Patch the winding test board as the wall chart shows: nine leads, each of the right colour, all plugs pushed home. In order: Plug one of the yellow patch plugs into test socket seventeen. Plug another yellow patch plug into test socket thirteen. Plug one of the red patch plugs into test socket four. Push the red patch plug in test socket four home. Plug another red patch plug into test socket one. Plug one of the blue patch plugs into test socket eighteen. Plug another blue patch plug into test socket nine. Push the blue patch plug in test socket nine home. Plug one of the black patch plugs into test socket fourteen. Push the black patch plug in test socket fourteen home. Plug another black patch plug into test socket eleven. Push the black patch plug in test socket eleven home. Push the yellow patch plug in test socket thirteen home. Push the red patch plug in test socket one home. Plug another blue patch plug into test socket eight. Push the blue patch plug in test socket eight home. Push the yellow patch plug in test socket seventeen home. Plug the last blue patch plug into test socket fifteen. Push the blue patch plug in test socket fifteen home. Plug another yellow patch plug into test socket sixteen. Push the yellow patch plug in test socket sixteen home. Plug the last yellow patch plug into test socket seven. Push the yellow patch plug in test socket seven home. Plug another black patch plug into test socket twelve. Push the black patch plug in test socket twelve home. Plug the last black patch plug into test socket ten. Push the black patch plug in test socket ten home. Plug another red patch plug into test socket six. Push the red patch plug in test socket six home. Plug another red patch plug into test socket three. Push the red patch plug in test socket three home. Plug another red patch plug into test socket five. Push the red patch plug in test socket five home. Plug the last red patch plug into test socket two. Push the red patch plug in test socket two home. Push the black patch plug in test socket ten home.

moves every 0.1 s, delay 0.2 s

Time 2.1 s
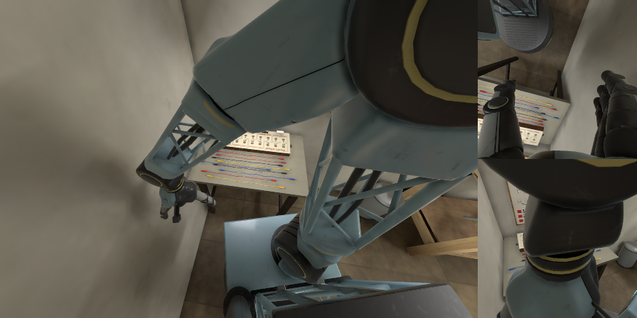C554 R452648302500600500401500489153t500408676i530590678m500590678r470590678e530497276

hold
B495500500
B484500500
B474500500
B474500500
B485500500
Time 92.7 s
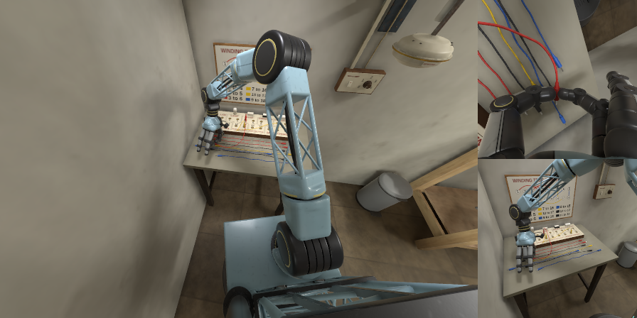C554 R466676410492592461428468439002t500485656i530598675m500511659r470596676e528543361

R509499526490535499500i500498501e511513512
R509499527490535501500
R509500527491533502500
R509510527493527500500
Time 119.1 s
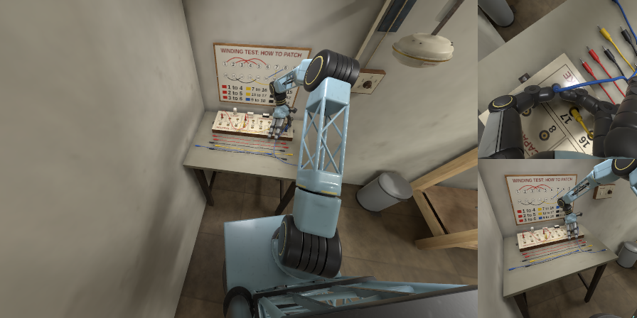C554 R577682440529589464425498434015t500481657i530625657m500519660r470621660e569556369

R501499500t500494501m500499500r500504496
R499491502502500497500
R499480505506500494500t500499501m500498500
R499467508509500493500t500503500
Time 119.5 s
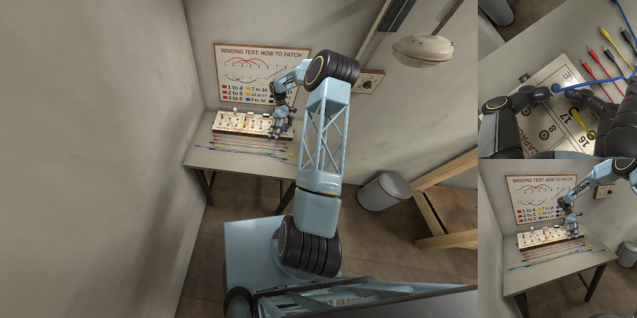C554 R577679441532589466425502434025t500473658i530625657m500522660r470622660e568555369

R502457510511500494500
R506445513514498498500t500503500
R508438513515499501500
R511439503515507503500
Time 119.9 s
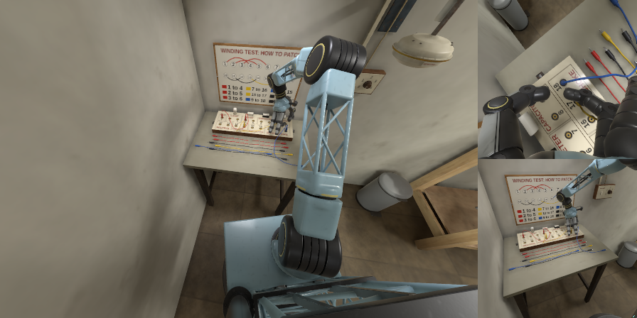C554 R579659447537591484426518435021t500476658i530625657m500521660r470622660e565541360

R512450491513518505500
R511473474509530506500
R509494460504539507500
R507506454502543507500
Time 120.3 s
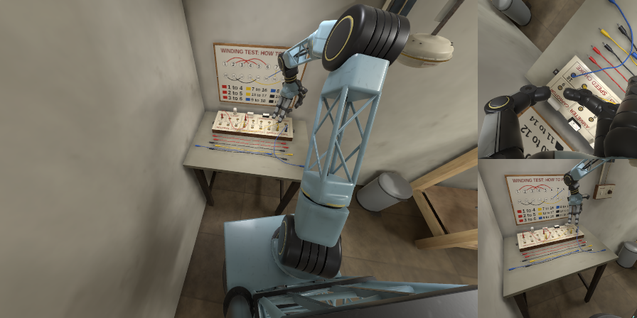C554 R583642440527596489408522467021t500477658i530625657m500520660r470622660e567526345

R508506453503544507500
R508505452504544507500
R508506452505544506500
R508506452506544505500
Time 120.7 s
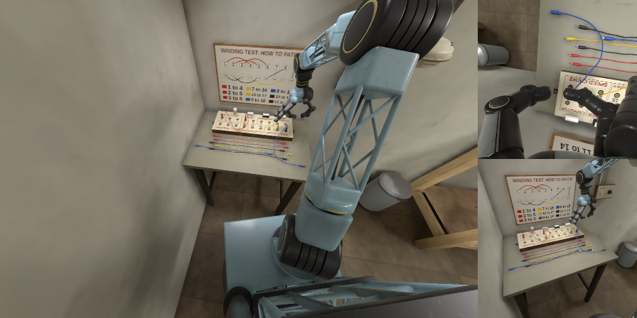C554 R586644422510598483404514523020t500477658i530625657m500520660r470622660e569518333

R508505452507544504500
R508505452507544502500
R509505452507544501500
R508505452507544500500
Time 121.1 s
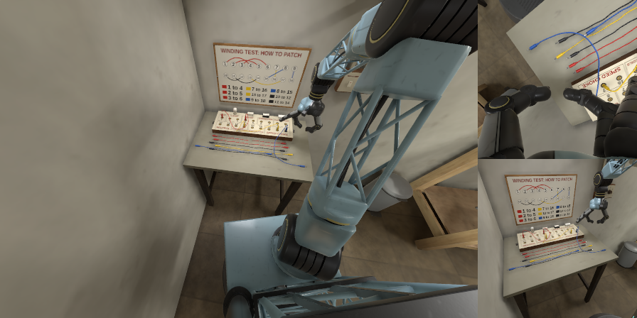C554 R589647402497600492440504580020t500477658i530625657m500520660r470622660e567508317

R508509453507543498500
R507525458506539497500
R506542465504532497500
R504551479502519498500
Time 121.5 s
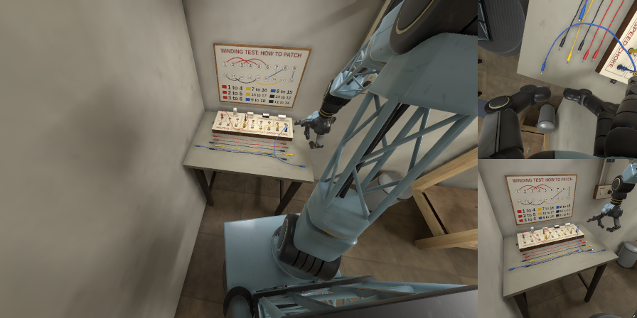C554 R592652382499600505500495600020t500477658i530625657m500520660r470622660e562502303

R501551491501508499500
R500540498
R500527499
R500512500
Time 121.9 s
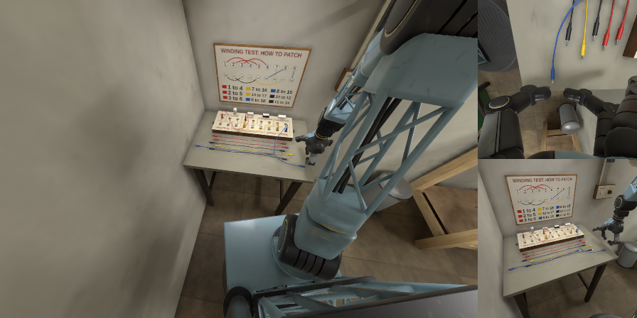C554 R593673376502600507519493598020t500477658i530625657m500520660r470622660e566506313

R500504500
hold
hold
R499510500t500501500m500498500r500503497
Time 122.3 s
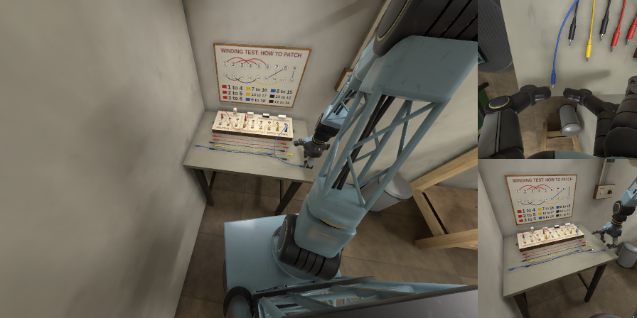C554 R594676376502600507518492598020t500477658i530625657m500520660r470622660e567508316

R499521499t500500499
R499530499500501500500t500503499i500497503m500495498r500501499
R499532498t500502500i500500501m500499500r500504497
R499529499t500502500i500498501m500497499r500503497
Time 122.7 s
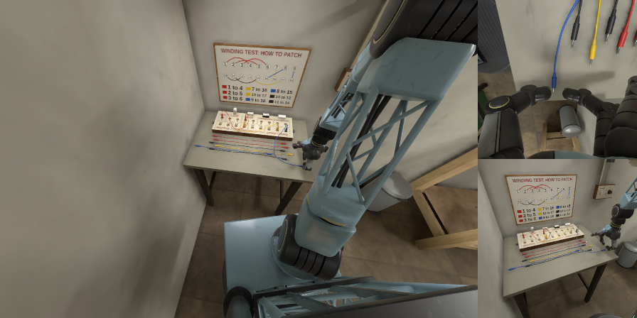C554 R593686376502600507519493598016t500478657i530624658m500517659r470620661e570511323

R500522499i500501499m500502501r500504496
R500511499i500502498
Rt500498504i500503497m500502501
Rt500496504i500503497
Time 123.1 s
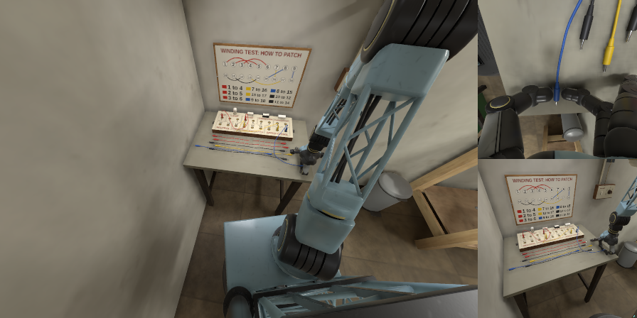C554 R593692375502600507519493598013t500481654i530622660m500517659r470624657e573516330

Rt500498503i500502498m500498500r500499501
Rt500500502i500500499m500495498r500494505
R500506501t500505500i500498502m500488495r500493506
R500505501t500510498i500496504m500481490r500492506
R500504502t500510498i500495504m500483491r500492506
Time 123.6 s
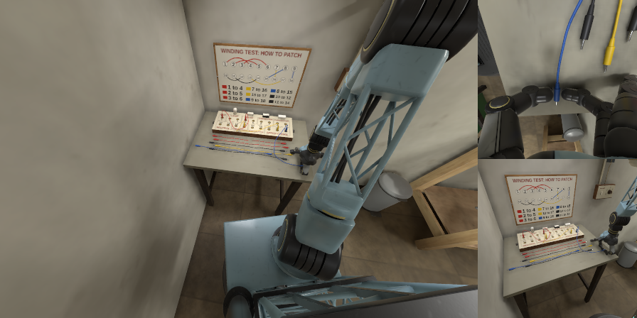C554 R593692375502600507519493598010t500481653i530618662m500515657r470622659e573516330

Rt500511498i500494504r500492506
Ri500493505m500484492r500492505
Rt500511497m500483491r500492505
Rt500511497i500492505r500492505
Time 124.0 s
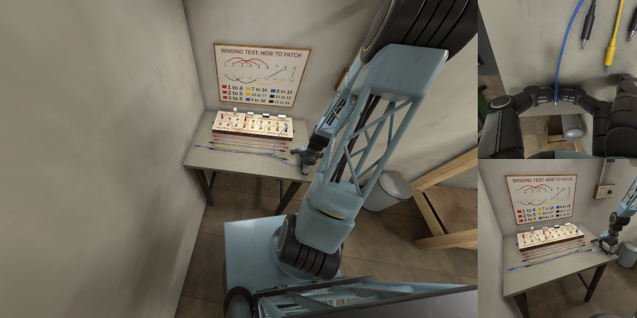C554 R593692375502600507519493598004t500484654i530613667m500511657r470612667e573516329

R500503501i500494504r500492505
R500494501
R500482501498499500500i500494504r500492505
R500465500497496500500t500511495m500482488r500492504
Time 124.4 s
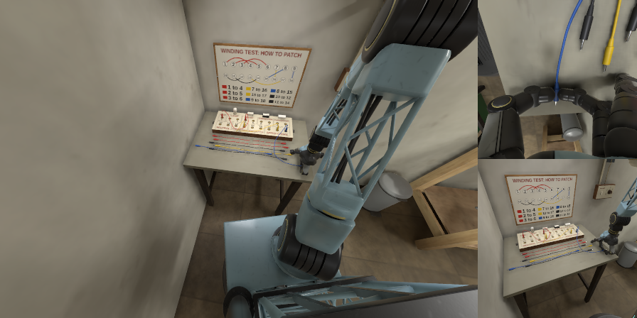C554 R593691375502600508519492598003t500484655i530609669m500511658r470607670e573515328

R500452500497493501500r500492504
R500446500496491501500
R497446502496488500500
R485452510498480500500
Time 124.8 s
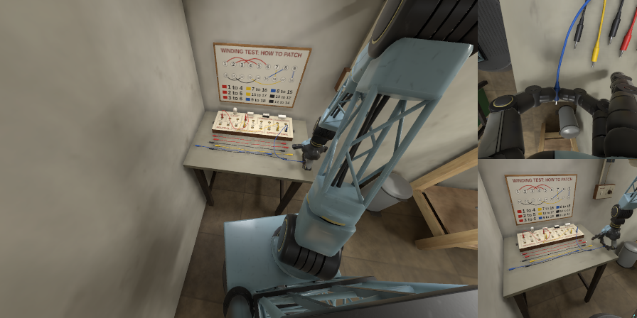C554 R593675375501600505512495599003t500485656i530604673m500511658r470597675e566506314

R471461520502471501500
R459476529505464502500
R451488534507460503500
R450494535508460506500
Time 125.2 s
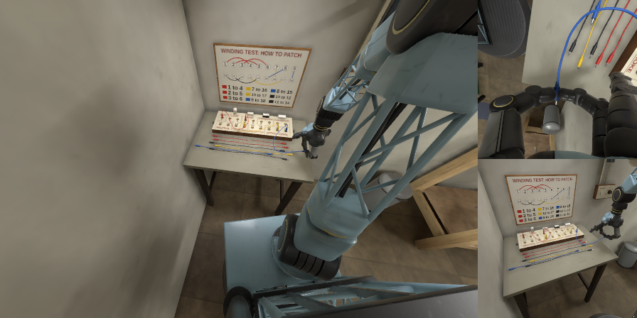C554 R584657381499600506477494597003t500485656i530604673m500511658r470596676e561502303

R453496533507462508500
R458501529501465512500
R463507526495468516500e527522543
R468511524491470518500e519528554
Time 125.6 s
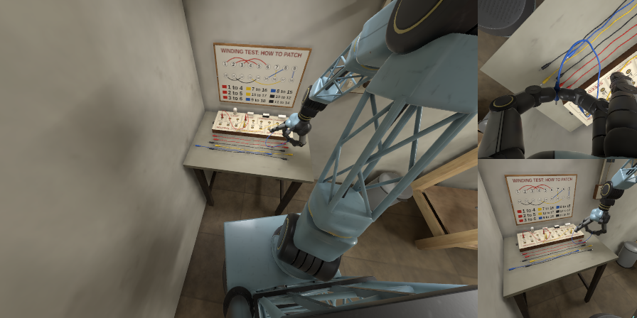C554 R561654397482598508425481563003t500485656i530604673m500511658r470595676e566505310

R471512521489472517500e506532559
R473512520488474515500e495536561
R476515520488476513500e487540561
R481524521489480509500e486543558
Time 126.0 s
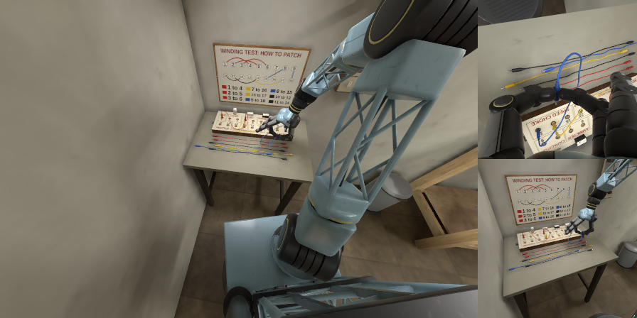C554 R548659406462590481411469532003t500485656i530604673m500511658r470595676e569518333

R486532523491485504500e491545553
R493538523494490501500e496543545
R499542522497496498500
R502538519499499497500
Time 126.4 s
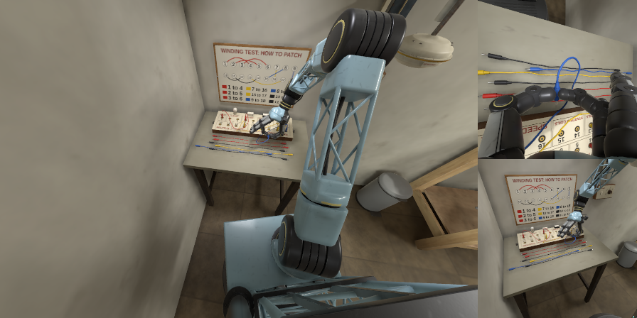C554 R542671415462583460408464514003t500485656i530604673m500511658r470595676e565536356

R502528514500500497500
R502516508
R501506503
R500501500
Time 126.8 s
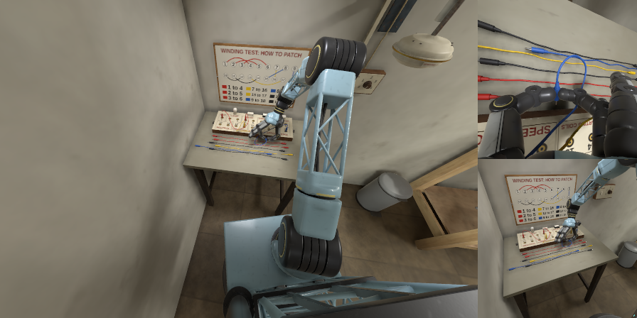C554 R542683421465584458406468514003t500485656i530604673m500511658r470595676e564547365

hold
hold
hold
hold
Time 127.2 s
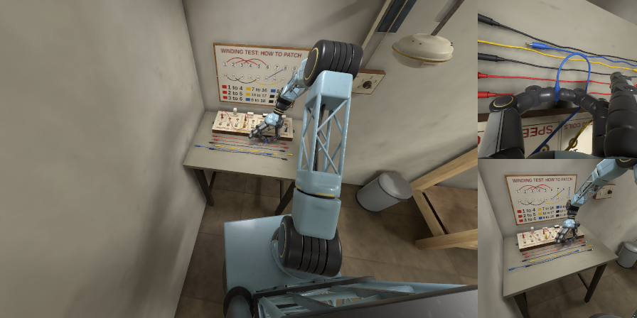C554 R543684421465584459406468514003t500485656i530604673m500511658r470595676e564547365

Rt500510494i500506496r500512493
Ri500510493r500514492
Ri500510493r500514492
Ri500510492r500513491
Ri500511492r500513491
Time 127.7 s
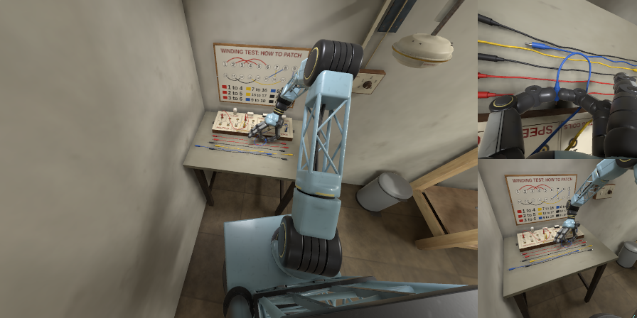C554 R543684421465584459406468514003t500485656i530613666m500511658r470610668e564547364

Ri500511491r500511491
Ri500509493r500508494
Rr500506495
hold
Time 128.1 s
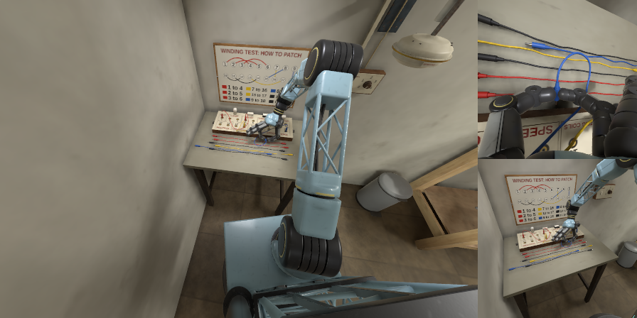C554 R543684421465584459406468514003t500485656i530626656m500511658r470623658e564547364

hold
R501499507
R502498513501501500500
R504495514503501501500
R505492510505501503500
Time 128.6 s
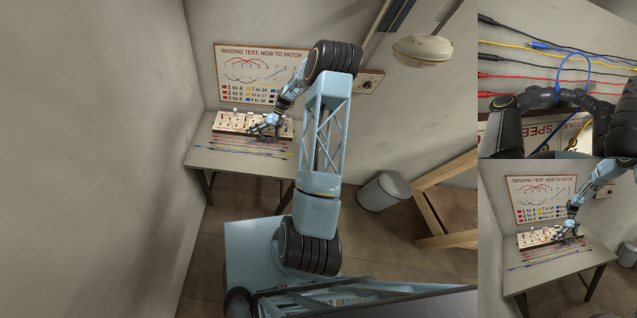C554 R543684424465584459406468514003t500485656i530625657m500511658r470625656e564548365

R505491510508503503500
R505493509510504502500
R504494507513505501500
R503496506515506500500
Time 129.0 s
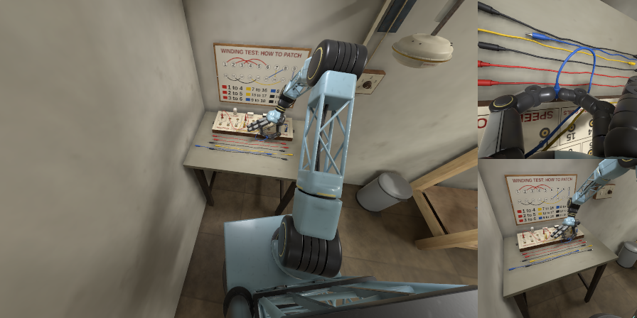C554 R544681427461586467408464514004t500484657i530625657m500511659r470625656e568544362

R502497505515506499500
R502498504515506498500
R502497503514505498500
R501497502512504498500
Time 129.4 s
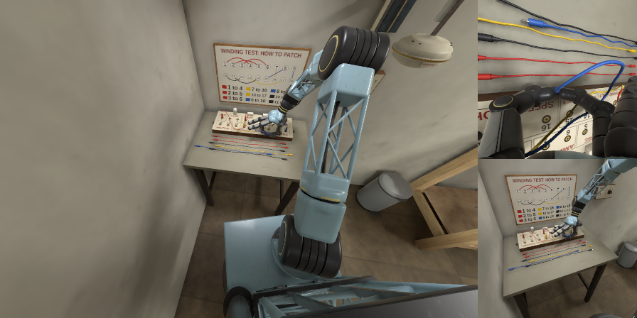C554 R545680430460591491409462514004t500484657i530625657m500511659r470625656e570535353

R501498501
R501499500502501500500
R500500500
hold
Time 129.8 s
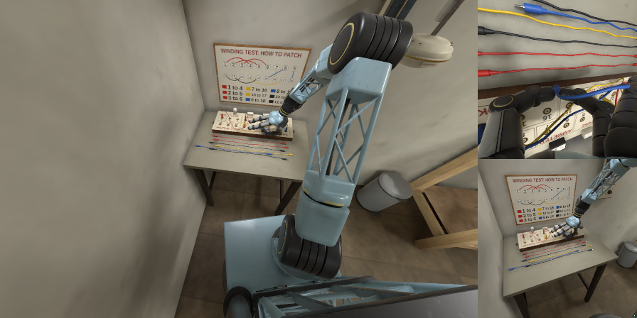C554 R546679431462592502409462514004t500484657i530625657m500511659r470625656e571531349

hold
hold
hold
hold
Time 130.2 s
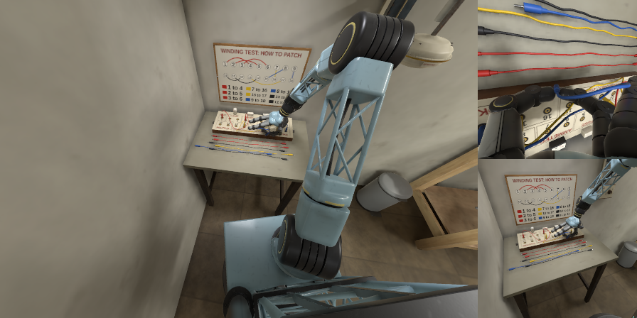C554 R546679431461592503409462514004t500484657i530625657m500511659r470625656e571531349

hold
R501493495501500499500
R502484489502499499500
R504476486501490500500e497486485
R507474487498480501500
R508476492496470501500
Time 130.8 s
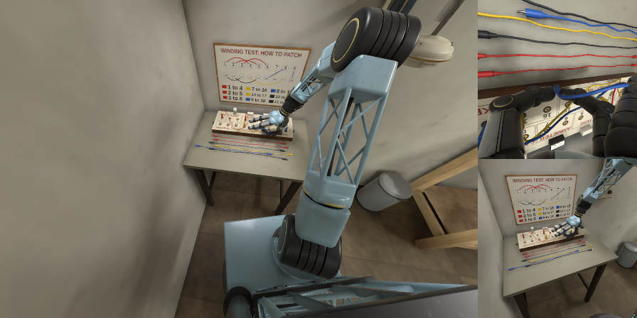C554 R546675428462593503408462511004t500484657i530625657m500511659r470625656e570526344

R508478496495464502500
R508479498494461501500
R508481499493461500500
R511483503494460499500
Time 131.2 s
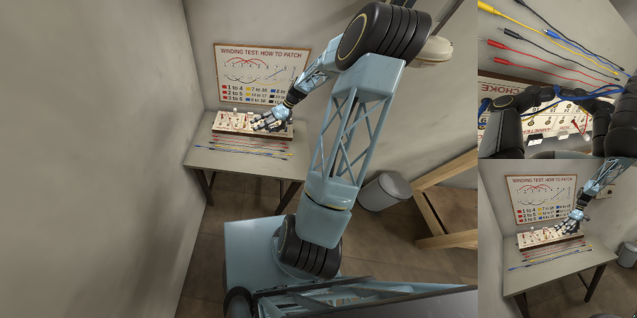C554 R549664424463591482413460471004t500484657i530625657m500511659r470625656e572529346

R514487508495458498500
R518492513497457496500
R520495516498457495500
R522497518499456495500e484513515
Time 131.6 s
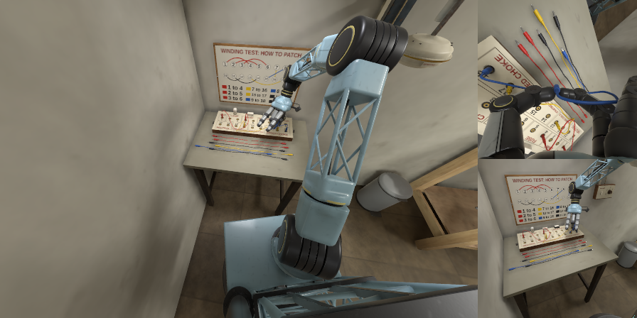C554 R555657425483590459445457428004t500484657i530625657m500511659r470625656e571536354

R522498519501458495500
R516497514501468496500
R511498509501478497500e506502501
R508500507501483497500e523506500
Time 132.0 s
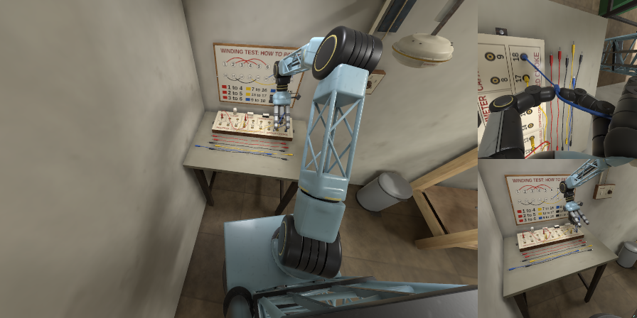C554 R566656433516590460498460409004t500484657i530625657m500511659r470625656e566540358

R509500507501485498500e536512500
R509499507501485498500e543516499
R510500512504483498500e545518498
R512504520510480497500e545518496
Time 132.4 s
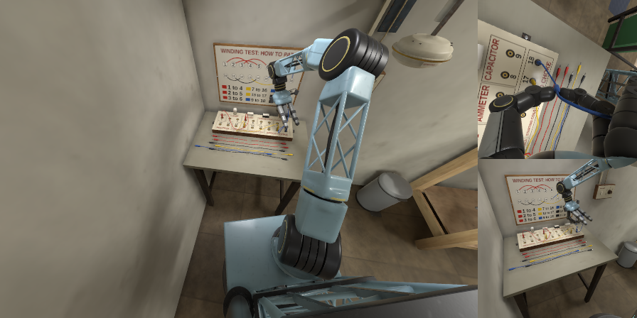C554 R569655436526590466517460410004t500484657i530625657m500511659r470625656e580544358

R509505519511485497500e532512495
Re514505497
R499500502
R500500500
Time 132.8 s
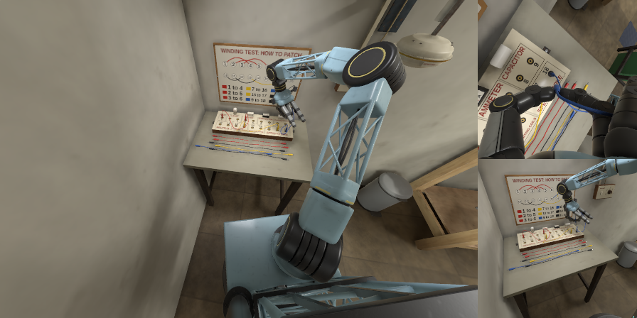C554 R573657443536592483537470412004t500484657i530625657m500511659r470625656e593550357

R501500500500499500500
hold
hold
R501502506506499500500e495490495
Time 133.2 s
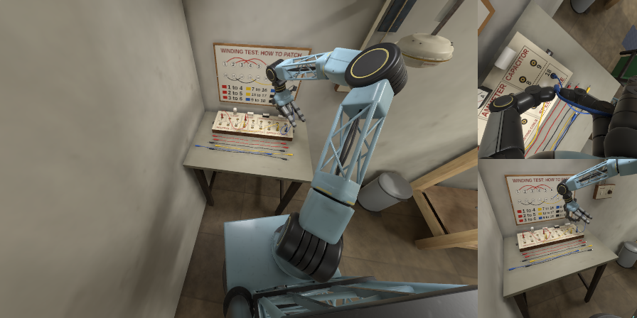C554 R573656443536592484538470412004t500484657i530625657m500511659r470625656e593549357

R503506513512497500500e492483490
R504513518517496500500e494483489
R505521522519496501500e498488491
R504523517514498503500e502496496
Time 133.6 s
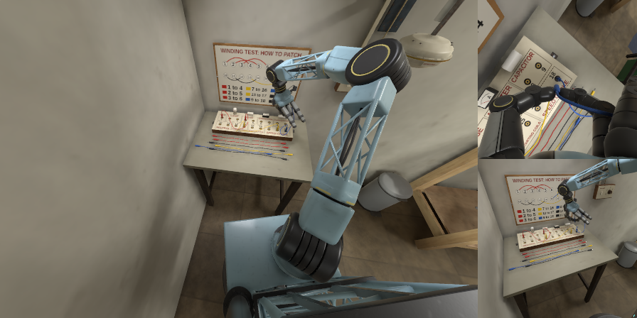C554 R574658448536593495540480411004t500484657i530625657m500511659r470625656e591544354

R502519510508499503500e504502500
R501511505e504502500
R500504501502500500500
R500501499501500500500
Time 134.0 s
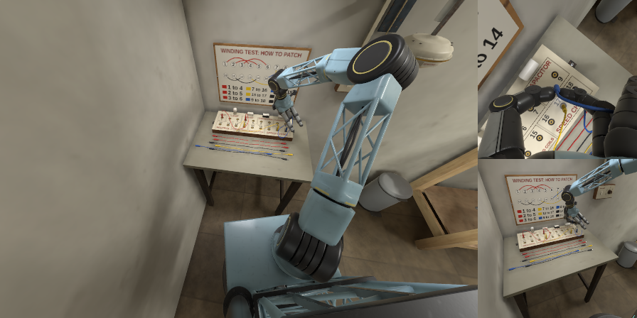C554 R575667454534593512543496410004t500484657i530625657m500511659r470625656e592544354

hold
R500500500
hold
hold
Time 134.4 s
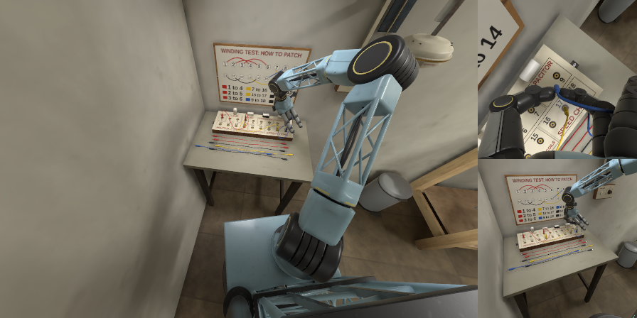C554 R575668454534593513543497410004t500484657i530625657m500511659r470625656e592544353

R502500501
R508503503499500502500e501502501
R513508505497500504500e501504502
R513514505497500504500e504509505
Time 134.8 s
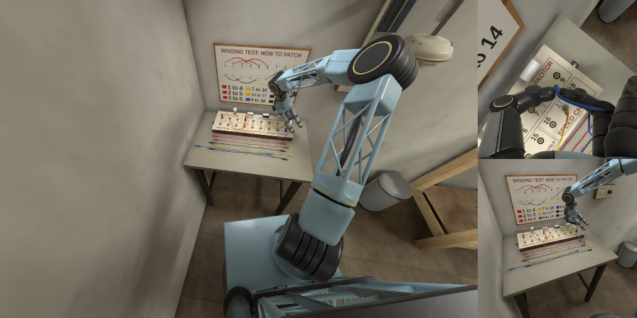C554 R576668455533594512543497410004t500484657i530625657m500511659r470625656e592544354

R509517504498500503500
R505516502
R502512501
R499510500
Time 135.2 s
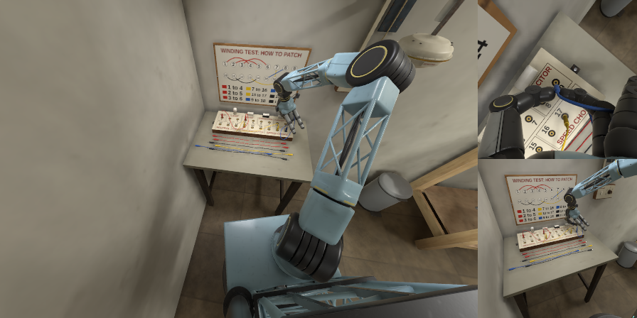C554 R580674456528595509543496410004t500484657i530625657m500511659r470625656e594549356

R500507500
R500503500
hold
hold
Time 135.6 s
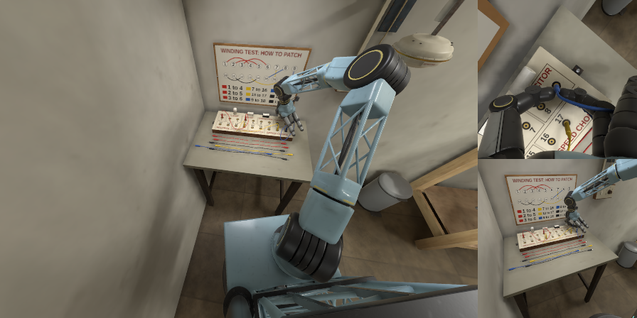C554 R580678456529595509543496410004t500484657i530625657m500511659r470625656e594550357

R501504500
R501507500
R500509500
R500509500
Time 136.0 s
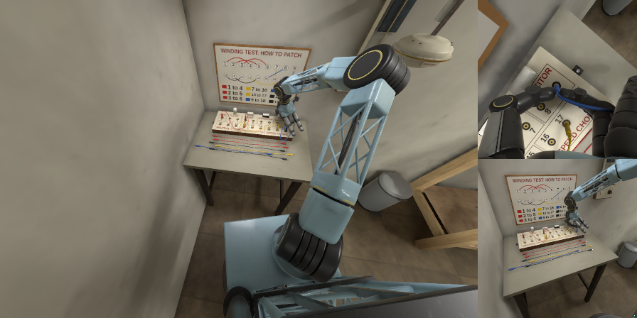C554 R580679457529595510543496410004t500484657i530625657m500511659r470625656e594551358

R500510499
R500512499
hold
hold
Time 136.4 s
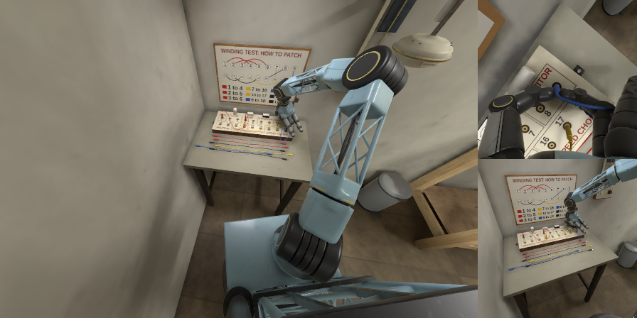C554 R580681457529595510543496410004t500484657i530625657m500511658r470625656e594551359

R501506500
hold
hold
hold
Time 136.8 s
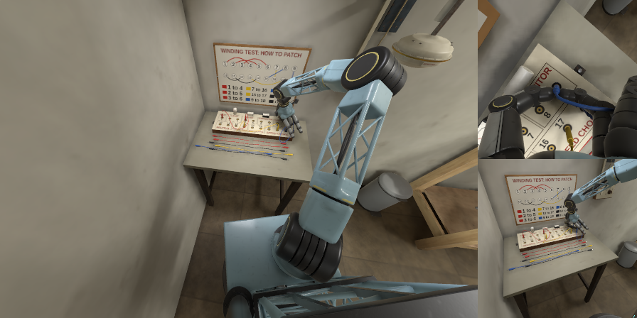C554 R580682456529595510543496410004t500484657i530625657m500511658r470625656e594552359

hold
hold
hold
hold
hold
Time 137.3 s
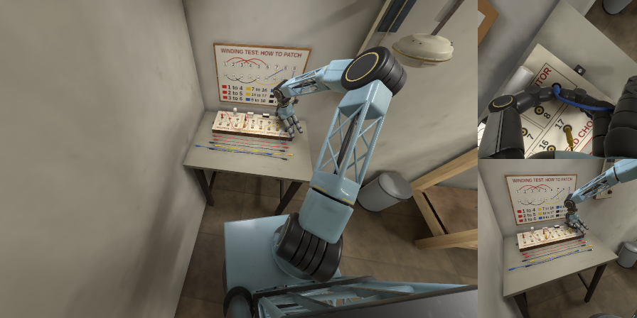C554 R580682456529595510543496410003t500484656i530625657m500511658r470625656e594552359

R500505500
R500507500
hold
hold
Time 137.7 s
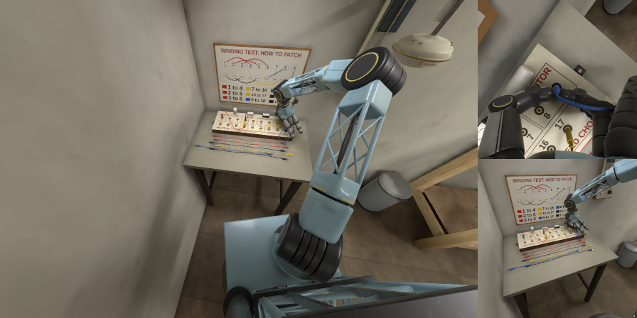C554 R580682457529595510543496410004t500484656i530625657m500511657r470625656e594552359

R500503500t500496502i500500499m500507503r500499501
R500500500t500494502m500510503
Rt500493503i500502498m500512504
Rt500495502i500503497m500506502
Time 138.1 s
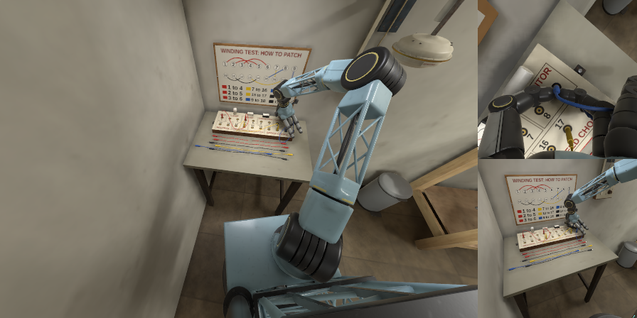C554 R580682456529595509543496410013t500481657i530621660m500517660r470625656e593552359

Rt500497501i500503497m500501500
R500499500i500504496m500498499
R501493500498500497500i500504497
R502486501496500494500t500501500
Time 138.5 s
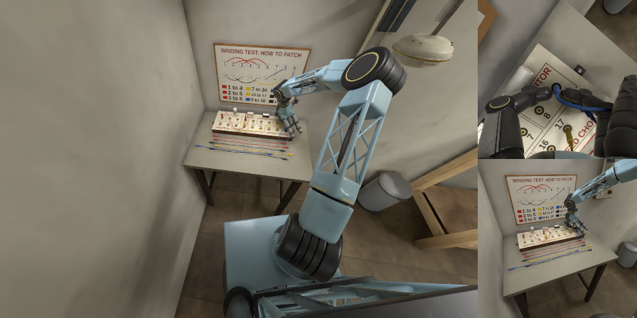C554 R580682456529595509543496410019t500478658i530621661m500520660r470625657e594552358

R501483501495500493500
R501484500495500493500
R501490500496500495500
hold
